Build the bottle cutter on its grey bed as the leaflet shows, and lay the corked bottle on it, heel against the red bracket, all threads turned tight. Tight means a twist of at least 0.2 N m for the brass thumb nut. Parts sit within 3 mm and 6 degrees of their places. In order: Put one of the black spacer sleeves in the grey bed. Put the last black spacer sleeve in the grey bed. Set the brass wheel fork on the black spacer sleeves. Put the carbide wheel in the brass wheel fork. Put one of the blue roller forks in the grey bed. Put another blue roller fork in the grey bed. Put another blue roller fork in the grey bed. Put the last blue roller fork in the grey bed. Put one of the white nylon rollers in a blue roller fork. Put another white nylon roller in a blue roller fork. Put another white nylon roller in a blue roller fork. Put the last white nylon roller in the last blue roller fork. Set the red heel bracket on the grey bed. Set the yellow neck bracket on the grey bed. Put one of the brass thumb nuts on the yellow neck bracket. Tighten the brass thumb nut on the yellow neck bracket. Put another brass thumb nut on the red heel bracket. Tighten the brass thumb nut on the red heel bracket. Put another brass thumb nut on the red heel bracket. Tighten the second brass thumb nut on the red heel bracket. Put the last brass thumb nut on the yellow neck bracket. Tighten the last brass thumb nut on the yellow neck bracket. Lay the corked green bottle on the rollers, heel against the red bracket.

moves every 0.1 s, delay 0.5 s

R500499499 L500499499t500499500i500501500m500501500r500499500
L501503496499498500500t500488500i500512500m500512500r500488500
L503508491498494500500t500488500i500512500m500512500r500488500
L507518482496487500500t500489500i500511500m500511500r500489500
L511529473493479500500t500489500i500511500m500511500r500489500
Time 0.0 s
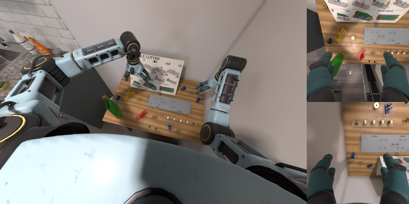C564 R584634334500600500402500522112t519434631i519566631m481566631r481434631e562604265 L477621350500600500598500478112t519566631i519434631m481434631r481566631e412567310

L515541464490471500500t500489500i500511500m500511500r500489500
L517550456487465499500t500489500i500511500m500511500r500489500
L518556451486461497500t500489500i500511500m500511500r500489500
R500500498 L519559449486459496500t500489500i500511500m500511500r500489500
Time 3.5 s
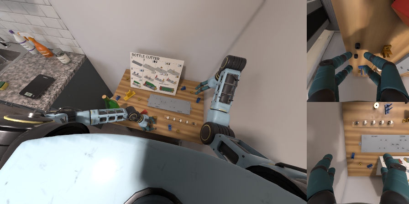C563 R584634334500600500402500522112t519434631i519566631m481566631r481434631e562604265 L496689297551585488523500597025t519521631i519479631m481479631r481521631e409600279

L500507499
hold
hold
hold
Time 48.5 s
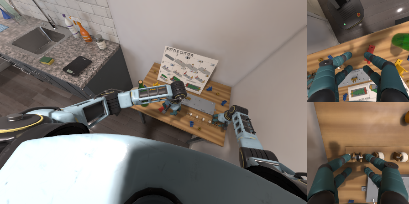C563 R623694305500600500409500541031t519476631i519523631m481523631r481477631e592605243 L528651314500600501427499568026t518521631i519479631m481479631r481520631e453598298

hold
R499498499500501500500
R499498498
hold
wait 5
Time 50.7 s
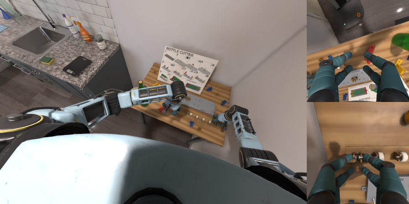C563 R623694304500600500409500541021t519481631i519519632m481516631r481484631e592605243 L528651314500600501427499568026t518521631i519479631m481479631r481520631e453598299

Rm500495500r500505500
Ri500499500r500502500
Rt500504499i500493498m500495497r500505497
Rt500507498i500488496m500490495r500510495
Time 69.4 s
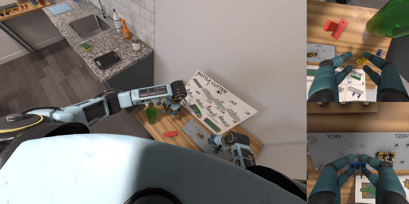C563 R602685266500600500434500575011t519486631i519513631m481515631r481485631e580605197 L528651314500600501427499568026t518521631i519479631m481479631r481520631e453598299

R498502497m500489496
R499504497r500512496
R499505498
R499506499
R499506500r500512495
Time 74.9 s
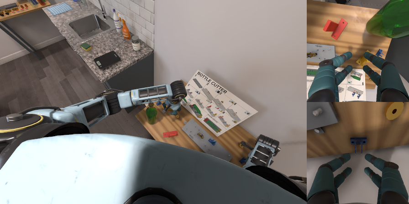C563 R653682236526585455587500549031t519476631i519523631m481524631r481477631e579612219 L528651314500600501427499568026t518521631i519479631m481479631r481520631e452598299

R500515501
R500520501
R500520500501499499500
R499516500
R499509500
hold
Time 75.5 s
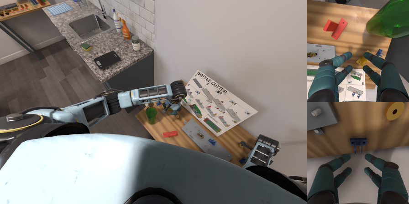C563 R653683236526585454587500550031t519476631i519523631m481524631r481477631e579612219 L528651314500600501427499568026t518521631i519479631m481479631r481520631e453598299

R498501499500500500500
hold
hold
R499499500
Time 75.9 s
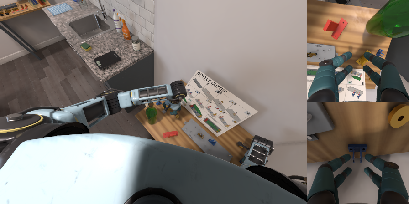C563 R654689237526585455586500550031t519476631i519523631m481524631r481477631e581612221 L528651314500600501427499568026t518521631i519479631m481479631r481520631e452598299

Rt500505500i500496500m500495500r500505500
hold
R499499499t500505500i500496500m500495500r500505500
Rt500505500i500496500m500495500r500505500
Rt500505500i500496500m500495500r500505500
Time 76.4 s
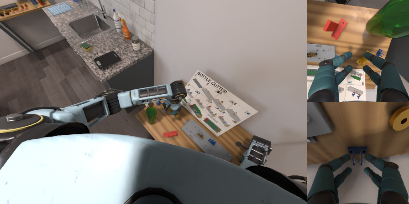C563 R653691237527585455586500551031t519476631i519523631m481524631r481477631e581612222 L528651314500600501427499568026t518521631i519479631m481479631r481520631e452598299

Ri500496500
Rt500502499i500497499m500497499r500503499
Rt500507497i500488496m500489496r500511496
R499497499500499500500t500512495i500481492m500483492r500517492
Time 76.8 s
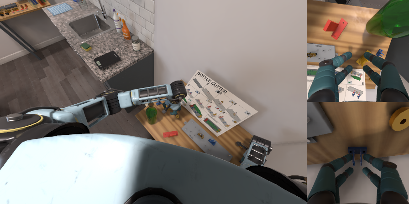C563 R654690237527585455586500551022t519482631i519520631m481519631r481482631e581612222 L528651314500600501427499568026t518521631i519479631m481479631r481520631e452598299

R498494500i500483493m500486494r500514494
R494489501500495500500
R488484504500489500500t500510496i500485494m500494497r500506497
R480478507500481500500t500509497i500486495m500495498r500505498
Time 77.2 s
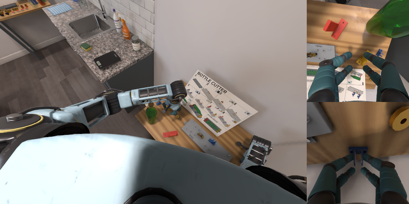C563 R654690237527585455586500551016t519485631i519517631m481514630r481486630e581612222 L528651314500600501427499568026t518521631i519479631m481479631r481520631e453598299

R471474510500472500500i500487495m500496498r500504498
R463473513500464500500t500508497
R456475516500459500500i500488496m500497499r500503499
R451479519500456500500t500507498
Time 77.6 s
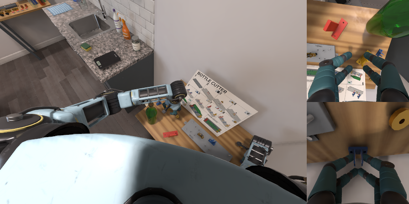C563 R653689237528585456585500553014t519486630i519516631m481506627r481494627e580612221 L528651314500600501427499568026t518521631i519479631m481479631r481520631e452598299

R448485520500455500500
R446491521500454500500i500489496m500498499r500502499
R445496521500454500500t500506498
R444500522500453501500i500491497m500499500r500501500
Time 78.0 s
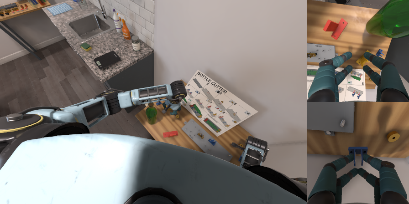C563 R644681241540585467564500577014t519486630i519516631m481506628r481494628e571613209 L528651314499600501427499568026t518521631i519479631m481479631r481520631e453598299

R443504522500453501500t500505498i500492497m500500501r500500501
R444508521500454501500
R445512519501456501500t500504499i500493498m500501500r500499500
R450514517501460501500
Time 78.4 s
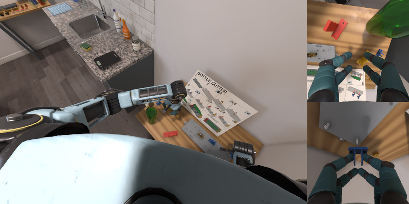C563 R629676249552585490519500598014t519486631i519516631m481507628r481494628e563607193 L528651314499600501427499568026t518521631i519479631m481479631r481520631e453598299

R459514513501467501500t500503499i500494498m500501500r500498500
R470513509500476501500m500502500
R481511506500485500500
R489508503500492500500t500505499i500493498m500499500r500501500
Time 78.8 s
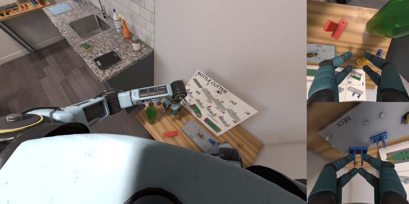C563 R611677257550585516468501595015t519486631i519516631m481508629r481493629e563599182 L528651314500600501427499568026t518521631i519479631m481479631r481520631e453598299

Rt500506498i500491497m500497499r500503499
Ri500490497m500496499r500504499
R499500499501499501500i500491497m500498499r500502499
R499500499t500504498i500492497m500501500r500499500
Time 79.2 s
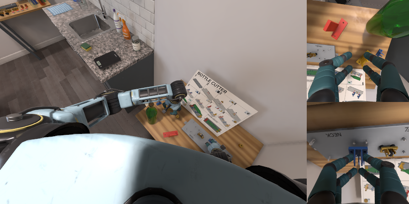C563 R599682261541585532438500578015t519485631i519517631m481509629r481491629e567595179 L528651314500600501427499568026t518521631i519479631m481479631r481520631e453598299

Rt500504499i500493498m500502501
R499500499500500500500t500503499i500494498r500498501
Rt500505499i500492497m500499500r500501500
Rt500505498
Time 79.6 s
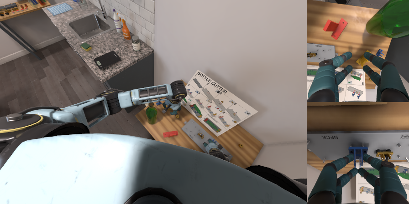C563 R597683262540585534434500575014t519486631i519516631m481507628r481493628e568596179 L528651314500600501427499568026t518521631i519479631m481479631r481520631e453598299

hold
Rt500504499i500493498m500501500r500499500
Ri500494498
hold
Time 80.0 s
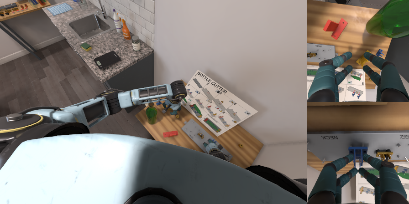C563 R597683262539585535434500575015t519485631i519516631m481509629r481492629e569595179 L528651314500600501427499568026t518521631i519479631m481479631r481520631e453598299

R499499498
R500500497r500499500
Ri500495498m500501500
hold
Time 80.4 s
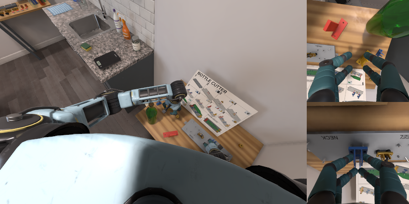C563 R597684262539585535434500575015t519485631i519516631m481508629r481492629e569595179 L528651314500600501427499568026t518521631i519479631m481479631r481520631e453598299

R499501499
R499503499
R499505499i500493498m500499500r500501500
R499505499i500492498
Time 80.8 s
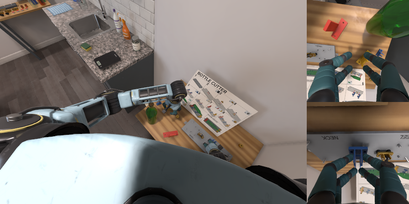C563 R597684262539585535434500575015t519485631i519516631m481509629r481491629e569595179 L528651314500600501427499568026t518521631i519479631m481479631r481520631e453598299

R499506499
R499506499i500493498
R499506499
R499504499i500495498m500501500r500499500
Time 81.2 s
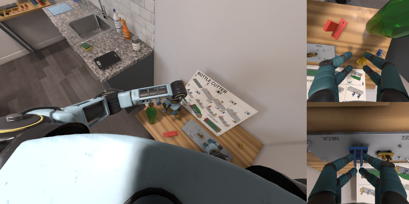C563 R597684261539585535434500575015t519486631i519517631m481510629r481491629e569595179 L528651314500600501427499568026t518521631i519479631m481479631r481520631e453598299

R499502499499500500500t500503499m500502501r500498501
hold
hold
hold
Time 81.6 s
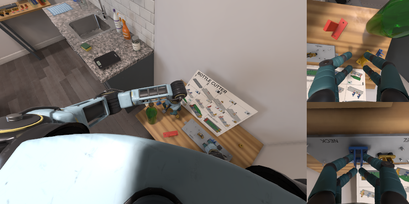C563 R597687261539585535434500575015t519485631i519517631m481509629r481492629e568596180 L528651314500600501427499568026t518521631i519479631m481479631r481520631e453598299

hold
Rt500501499i500498499
Rt500501500i500501500
Rt500498500i500502500m500502500r500498500
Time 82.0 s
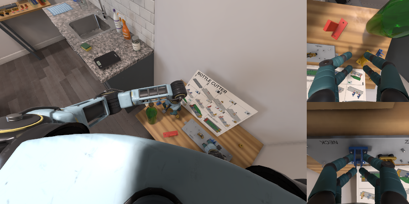C563 R597688261539586534434500575015t519485631i519517631m481510630r481490630e568597180 L528651314500600501427499568026t518521631i519479631m481479631r481520631e453598299

Rt500496500i500504500m500505500r500495500
Rt500491500i500508500m500510501r500489501
Ri500506500m500510501r500490501
Rt500496500i500502500m500508501r500492501
hold
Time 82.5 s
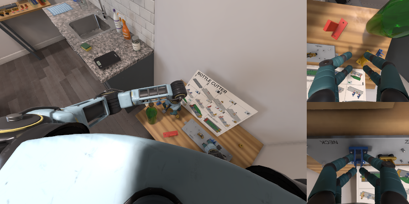C563 R597687261539586534434500575017t519485631i519518631m481511630r481490630e568597180 L528651314500600501427499568026t518521631i519479631m481479631r481520631e453598299

R499498500r500497500 L498496499
R499495500r500498500 L496490500
R499489500m500501500 L492479501e492490512
R498482500 L488467501e488485516
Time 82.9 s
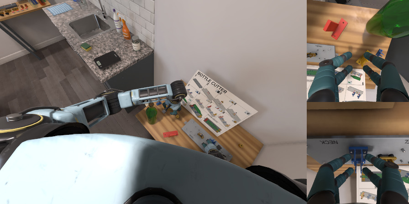C563 R597687261539586534434500575032t519477631i519524631m481520631r481480631e568597180 L528651314500600501427499568026t518521631i519479631m481479631r481520631e453598299

R494475504500498500500 L483454502e484479522
R487470511501495500500 L479443502e482473525
R478468521501491499500 L475437503e479464529
R468468532500486499500 L472436504e476455531
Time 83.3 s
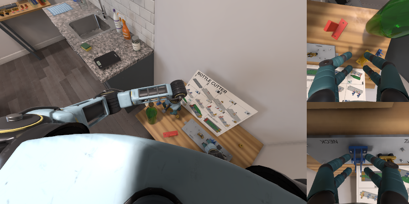C563 R597687261539586534434500575031t519476631i519524631m481523631r481477631e568597180 L527649314500600501427499568026t518521631i519479631m481479631r481520631e453597299

R459470543500483500500 L467442505e470449530
R452472549500480500500 L459452507e461449524
R449474553500479500500 L450465508e452460513
R446476554500477500500 L440478510
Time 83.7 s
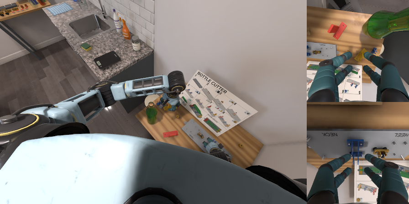C563 R595679264538586535432500573031t519476631i519524631m481523631r481477631e570594178 L522634315500600501427499568026t518521631i519479631m481479631r481520631e448592305

R445480556500477501500 L437488510
R444485556501477501500 L438494510
R444491557501477501500 L448498509
R444495558501477501500 L460499507
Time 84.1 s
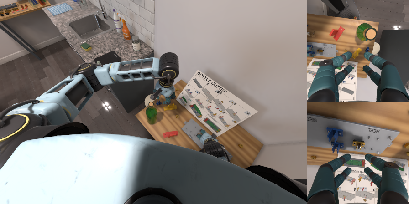C563 R582670277531585542419501559031t519476631i519524631m481523631r481477631e572597181 L512617317500600502427499568026t518521631i519479631m481479631r481520631e438577315

R444499558500477501500 L475500504
R444502558500477501500 L487500502
R445506557500477501500 L495500500
R445511556500477501500
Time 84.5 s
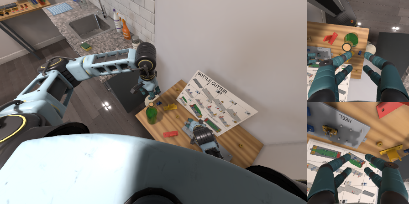C563 R565663296520585548407501537031t519476631i519524631m481523631r481477631e574606194 L493612321501600501427500568026t518521631i519479631m481479631r481520631e420570313

R445516555500477501500
R446521554501477501500
R448525552501477501500
R450528549501478501500
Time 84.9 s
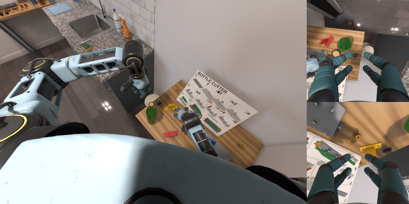C563 R546663315508585551401501513031t519476631i519524631m481523631r481477631e571614213 L485612323500600501427499568026t518521631i519479631m481479631r481520631e410568309

R456528543500481501500
R464525535500484501500
R474520525500488501500
R485515515
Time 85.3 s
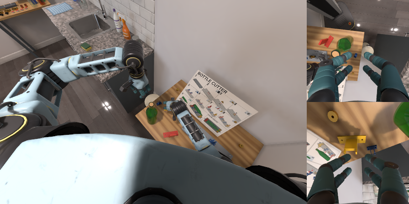C563 R529669333495586552401501488031t519476631i519524631m481523631r481476631e566615233 L484612322500600501427499568026t518521631i519479631m481479631r481520631e410568309

R493510507500496501500
hold
hold
hold
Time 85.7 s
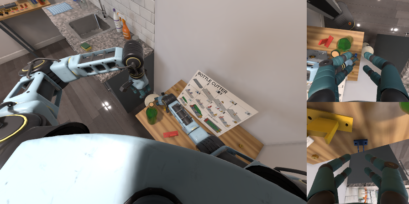C564 R515678347484586549405501468031t519476631i519524631m481523631r481476631e558611252 L484612322500600501427499568026t518521631i519479631m481479631r481520631e410568309

hold
hold
hold
hold
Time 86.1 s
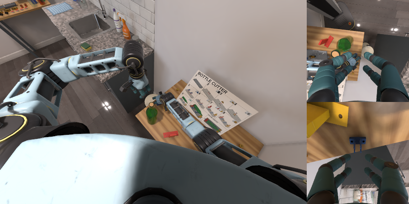C563 R512682350481586548407501463031t519476631i519524631m481523631r481476631e554608259 L484612322500600501427499568026t518521631i519479631m481479631r481520631e410568309

hold
hold
R502499498 L502499498
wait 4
R501504498
R501508497
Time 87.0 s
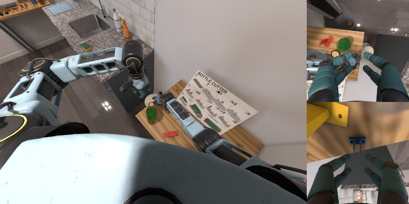C563 R512682350481585548407500463031t519476631i519524631m481523631r481476631e554608259 L484612322500600501427499568026t518521631i519479631m481479631r481520631e410568309

R501515497
R501520496501500501500
R501519497
R501516497
R501509498500501500500
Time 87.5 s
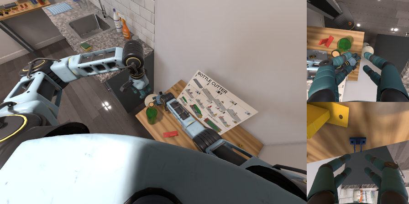C563 R512682350481586548407500463031t519476631i519524631m481523631r481476631e555608259 L485612322500600501427499568026t518521631i519479631m481479631r481520631e410568309

hold
hold
hold
hold
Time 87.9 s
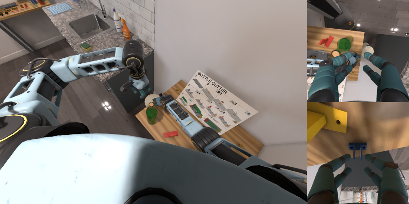C563 R512688349480585549407500463031t519476631i519524631m481523631r481476631e553607260 L485612322500600501427499568026t518521631i519479631m481479631r481520631e410568309

Rt500506500i500495500m500495500r500509500
hold
Rt500506500i500495500m500495500r500504500
Rt500505500i500495500m500495500r500504500
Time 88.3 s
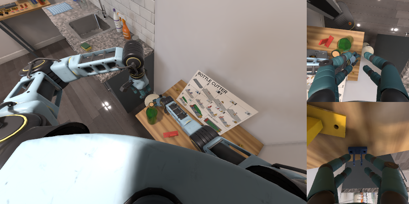C563 R512690349481585549407500464031t519476631i519524631m481523631r481476631e551606261 L485612322500600501427499568026t518521631i519479631m481479631r481520631e410568309

Ri500495500m500495500
Rt500503499i500497499m500497499r500503499
Rt500507497i500490496m500491496r500510496
Rt500512495i500483493m500485493r500516493
R501498498e504498503
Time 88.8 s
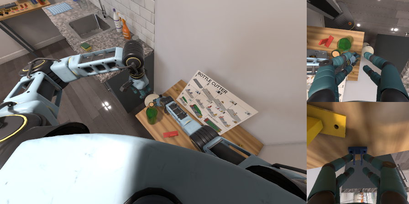C563 R512690349481585549407500464020t519483631i519519631m481518631r481483631e551606261 L485612322500600501427499568026t518521631i519479631m481479631r481520631e410568309

R502494497m500492497r500508497e506500499
R505489492500503500500t500509496i500485494m500495498r500505498e512507489
R509483483500506500500t500509497m500496499
R514476471500512500500t500508497i500486495r500504499
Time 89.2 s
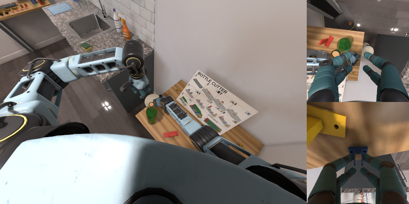C563 R512690349481585549407500464014t519486631i519516631m481511629r481490629e551606261 L485612322500600501427499568026t518521631i519479631m481479631r481520631e410568309

R521470459500517500500i500487495m500497499r500503499
R528467448501522500500t500507498i500488496
R533467441501526500500m500498499r500502499
R539470438501528500500t500506498i500489496r500501499
